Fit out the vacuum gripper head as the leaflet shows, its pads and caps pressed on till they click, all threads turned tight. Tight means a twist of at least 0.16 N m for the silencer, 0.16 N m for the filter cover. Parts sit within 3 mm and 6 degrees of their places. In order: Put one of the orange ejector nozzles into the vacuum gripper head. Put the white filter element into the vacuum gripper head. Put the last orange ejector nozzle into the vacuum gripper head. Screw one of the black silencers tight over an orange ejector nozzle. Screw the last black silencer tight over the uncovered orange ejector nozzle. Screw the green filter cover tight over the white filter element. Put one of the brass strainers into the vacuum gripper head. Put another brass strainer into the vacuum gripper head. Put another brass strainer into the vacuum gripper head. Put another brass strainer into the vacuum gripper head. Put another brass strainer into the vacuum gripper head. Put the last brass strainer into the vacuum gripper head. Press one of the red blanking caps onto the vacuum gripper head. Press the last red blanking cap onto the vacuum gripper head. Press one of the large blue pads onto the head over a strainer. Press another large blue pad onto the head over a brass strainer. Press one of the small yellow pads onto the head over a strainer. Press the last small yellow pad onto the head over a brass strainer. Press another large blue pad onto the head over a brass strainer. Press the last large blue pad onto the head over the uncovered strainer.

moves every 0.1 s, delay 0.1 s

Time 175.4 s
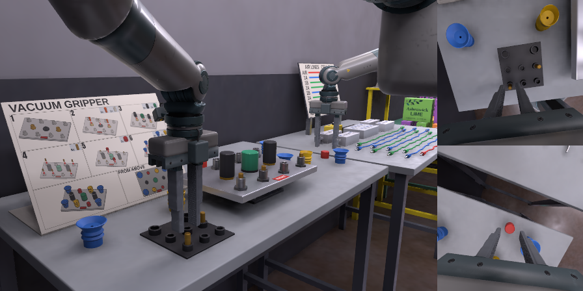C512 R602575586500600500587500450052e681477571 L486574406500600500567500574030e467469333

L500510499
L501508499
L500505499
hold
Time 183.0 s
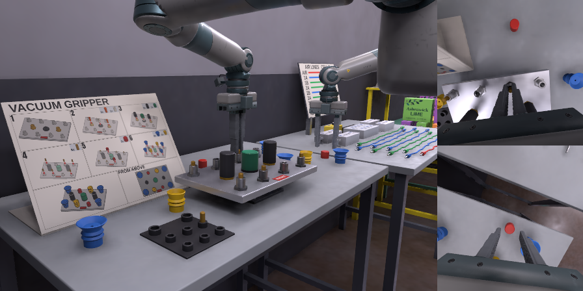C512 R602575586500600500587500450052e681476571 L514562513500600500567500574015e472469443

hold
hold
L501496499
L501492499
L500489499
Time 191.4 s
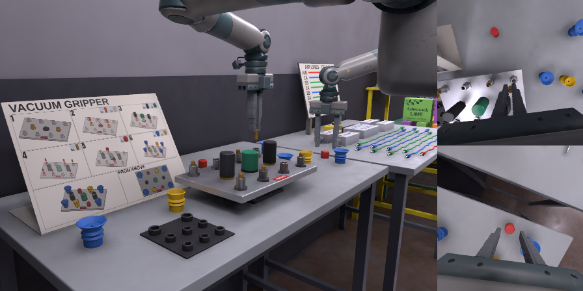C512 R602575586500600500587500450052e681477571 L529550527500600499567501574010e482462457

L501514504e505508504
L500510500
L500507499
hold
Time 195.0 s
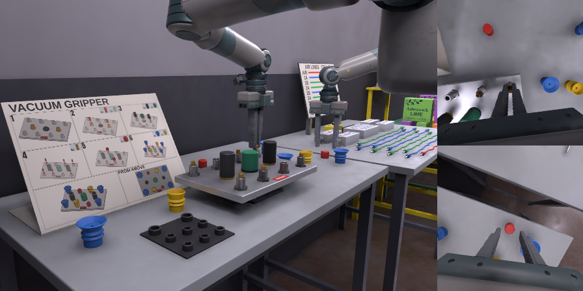C512 R602575586500600500587500450052e681476571 L529562529500600500567500574010e486471460

R501515504
R500516502
R500514500
R501511499
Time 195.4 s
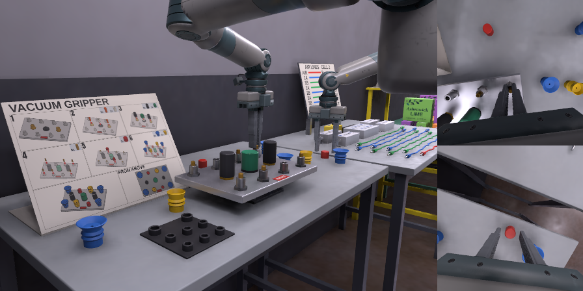C512 R603580588500600500587500450052e679478571 L529562529500600500567500574010e486471460

R500506499
R500502499
R500500499
hold
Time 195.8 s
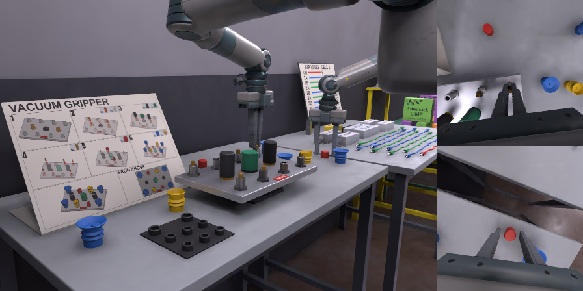C512 R603583588500600500587500450052e679479572 L529562529500600500567500574010e486471460

R500499499501500500467 L500500498500500500516
hold
hold
hold
hold
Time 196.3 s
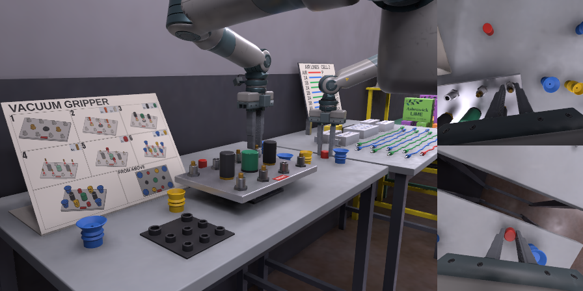C512 R603583588500600500587500450030e679479571 L529563529500600500567500574026e486471460

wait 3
R500494498 L500494499
R499488497 L500490499
R494482491500499500500 L500489498
R487478483500497500500 L499490497
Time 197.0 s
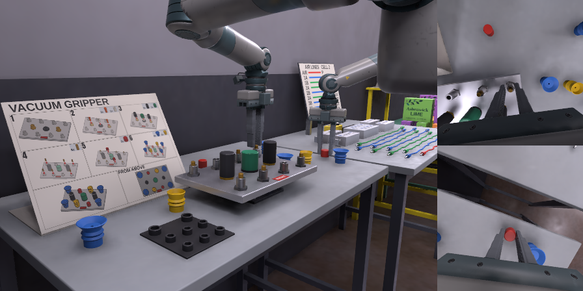C512 R603582588500600500587500450030e679479571 L529561530500600500567500574026e486470460

R479475473500495499500 L496491492
R474473464500492499500 L490490486
R470472456499489500500 L484489478e482490482
R469472451499486500500e475498509 L478488471500500500540e478488477
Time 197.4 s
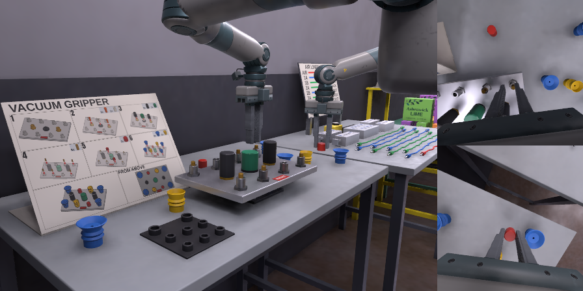C512 R595572578500600501590500456030e677478573 L527558527500600500567500574026e483468458

R469474447499483500500 L473489464500500500540e473489469
R469475445500480500500 L470490459500500500540e471490464
R469478444500478500500 L466492454500500500521e469491458
R469480443500477500500 L464493451
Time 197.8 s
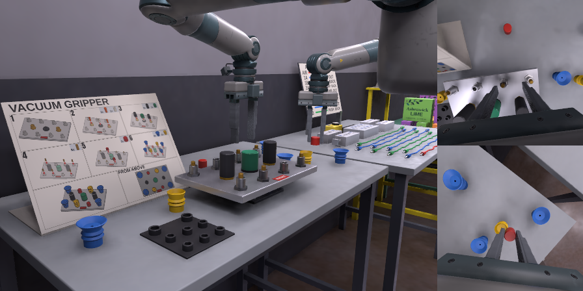C512 R586564562500600500596500474030e667477575 L519554516500600500567500574068e474463447

R469481443499477500500 L461495448
R469483442499477499500 L460496447
R469485442499477499500 L459497446e474495442
R469487441500476500500 L459498447e478496443
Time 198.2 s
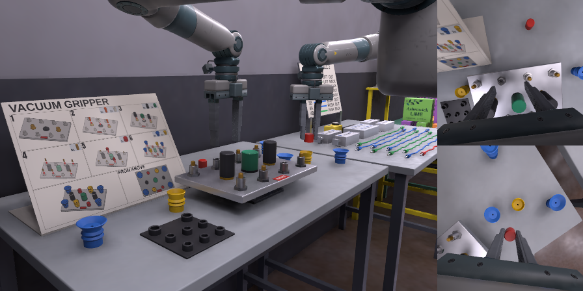C512 R573557539500600500600500505030e650479578 L504553496500600501567499574080e463461428

R469489441500476500500 L459500447
R469491440500477500500 L460502446
R469494440499478500500 L460503446
R469495441499478500500e427507483 L460503446e490498439
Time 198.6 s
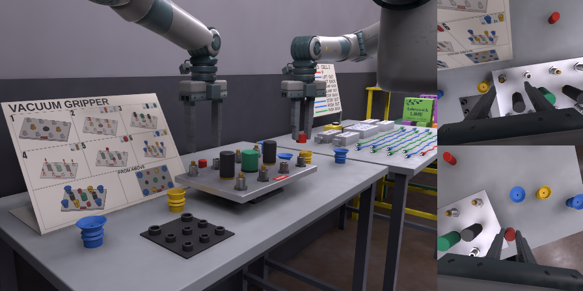C512 R562554518500600501594499534030e626481577 L489553477500600501567499574080e456460406

R469497442500480500500e427505479 L460504447e495497440
R470498444500483500500e431504476 L460505447e499499440
R473501449500486501500 L460506448e500503441
R477503454499489501500 L461508447e503504443
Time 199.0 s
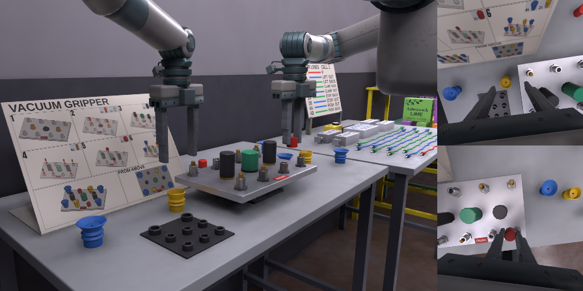C512 R551553498501600501583499555030e600483569 L475555458500600501567499574080e453459383

R482505463499492501500 L461509448e505505445
R487508473 L461510448e508505447
R493510485500498500500 L461511449e510505451
R498511494 L462512450e511503455
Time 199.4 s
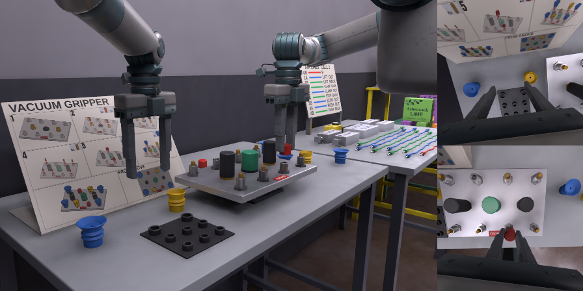C512 R545555485500600500578500563030e585485561 L460558439500600501567499574080e456461362

R501510499 L463513452
R502507500 L465513454
L469513458
R501501500 L473513463
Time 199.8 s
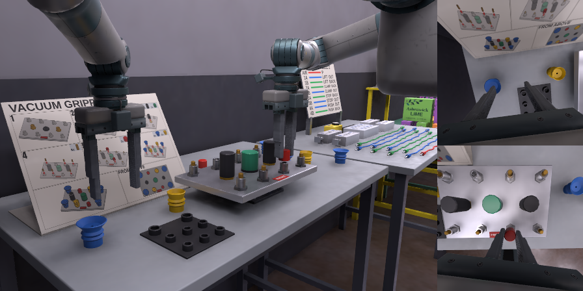C512 R545559484501600500578499563030e584488559 L447564422500600501567499574080e460462346

L479512471
L485511479
L492509489
L497507494
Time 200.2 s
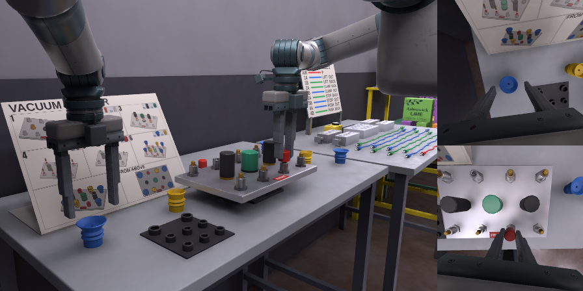C512 R544559484501600500578499563030e584488559 L440568412500600501567499574080e463464338

hold
hold
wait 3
R502499501 L502499501
R503500501 L502498503
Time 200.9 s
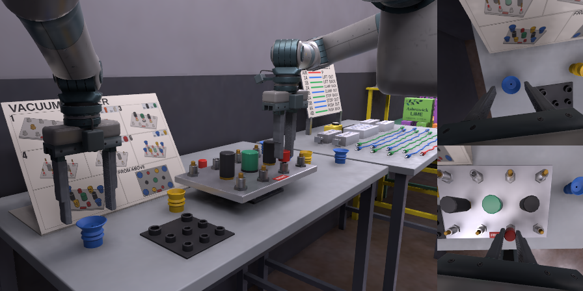C512 R544559484501600500578499563030e584488559 L439570411500600500567500574080e464465338

hold
hold
hold
hold
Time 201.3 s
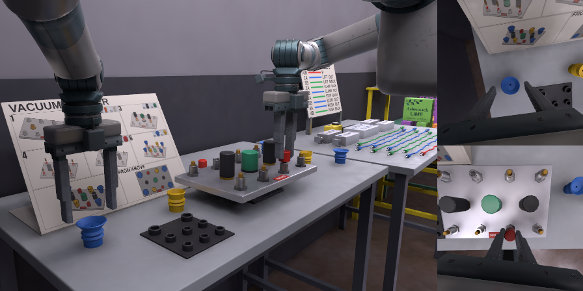C512 R545559485501600500578499563030e584489559 L439570412500600500567500574080e463465338

R501500501
R501501501 L502499500
R502502501
R502503500
R502505500
R501506500
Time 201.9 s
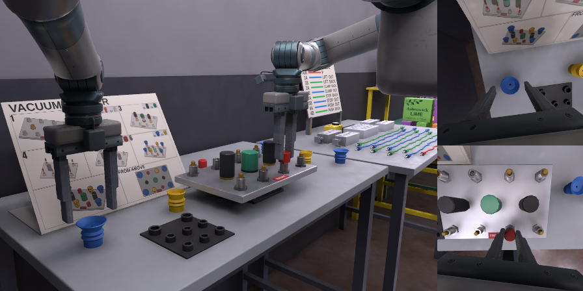C512 R545560485501600500578499563030e584489559 L439570412500600500567500574080e463465338

hold
hold
hold
R502505500
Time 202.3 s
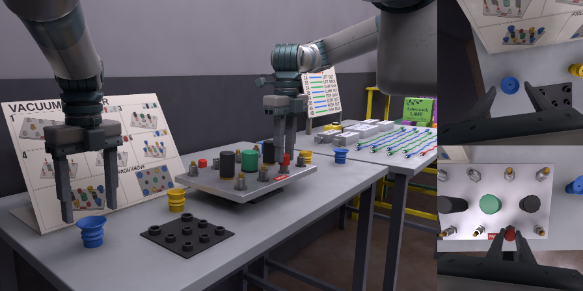C512 R545562485501600500578499563030e585490559 L439570412500600500567500574080e463465338

R502510500
R502514500
R501515500
R501514500
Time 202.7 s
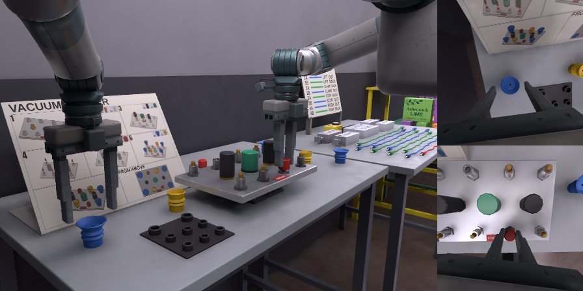C512 R545565485501600500578499563030e585492559 L439570412500600500567500574080e463465338

R501512500
R502512500
hold
R502510500
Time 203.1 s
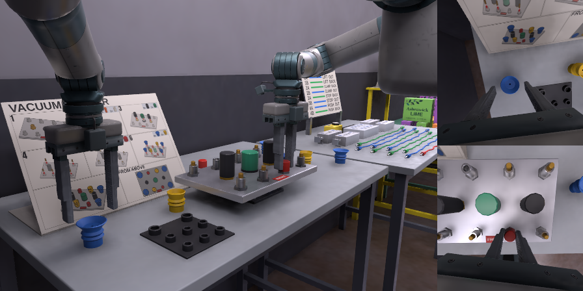C512 R545567485500600500578500563030e586493559 L440570412500600500567500574080e463465339

hold
hold
R502504500
R502500500
R502498500
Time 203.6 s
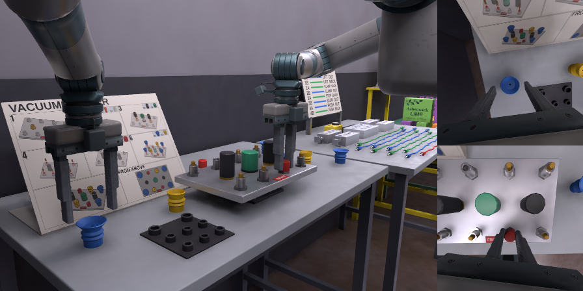C512 R545567485500600500578500563030e586494559 L440570412500600500567500574080e463465339

R502496500
hold
hold
R501496500500500500515
hold
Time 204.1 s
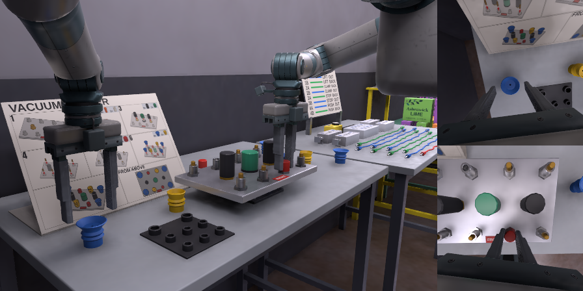C512 R545567485500600500578500563030e586494559 L439570412500600500567500574080e463465338

hold
R502499500
R502499500
R502496500
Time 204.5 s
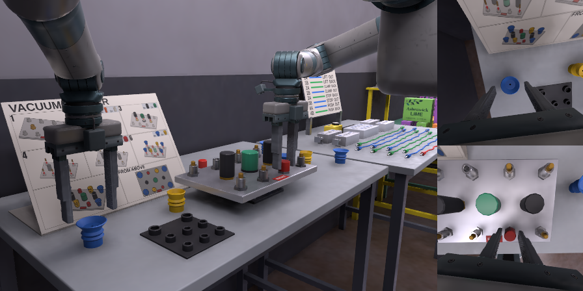C512 R545566485500600500578500563045e586493559 L439570412500600500567500574080e463465338

R501491500
R501485500
R500481501
R496477505
